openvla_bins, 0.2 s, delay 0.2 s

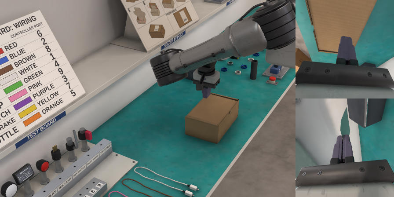R 306 -229 2026, -65 8 75, 36 91 21, 0. L 241 -21 1684, 9 82 57, -85 -23 48, 0. Base. Camera 1816, -5 -86 -51

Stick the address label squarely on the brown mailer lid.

130 149 95 129 123 128 0 125 124 134 125 126 131 1 128 128 128
